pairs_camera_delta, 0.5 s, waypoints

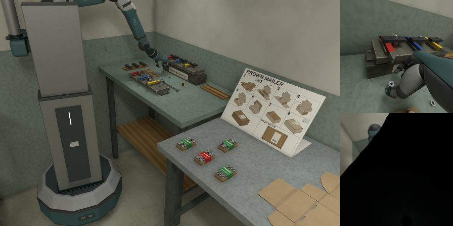R -49 -327 1853, 0 54 84, 100 7 -5, 27, tips 15 17 124, 15 76 125, 6 44 74. Base. Camera 1536, 4 -87 -50

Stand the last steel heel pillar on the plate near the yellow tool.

position x=+0 y=+24 z=+13 rotation rx=-0.2 ry=+0.0 rz=-0.1 grip=-9 thumb thumb_x=+0 thumb_y=+6 thumb_z=+0 index index_x=+0 index_y=-7 index_z=+0 middle middle_x=+0 middle_y=+0 middle_z=+0 | base forward=+0 left=+0 turn_left=+0.0
